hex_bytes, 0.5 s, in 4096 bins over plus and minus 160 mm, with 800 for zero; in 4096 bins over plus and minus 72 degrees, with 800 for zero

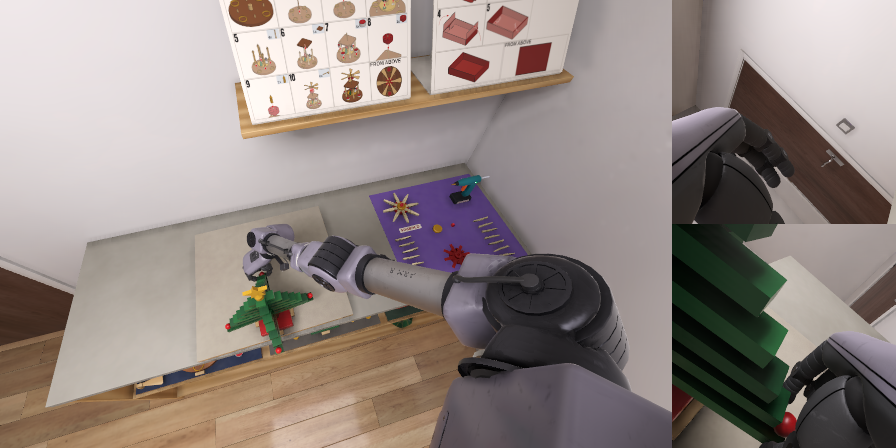R -265 896 351, 0 100 0, -94 0 -33, 14, tips 15 23 124, 22 59 125, 5 45 63, -12 43 56, -28 40 51. L -422 550 -167, -63 72 27, 57 67 -47, 42, tips 15 -18 124, 23 -76 125, 5 -75 125, -13 -76 122, -34 -76 109. Base. Head -60 58. Camera 994, 0 84 54, 100 0 0

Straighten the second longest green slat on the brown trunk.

80F80B7F28057FF7E5FFF7F87BE8108008308098008008008008008008008008008008008008008008008F5800800800800800800800800800800800800800800800800800800800800
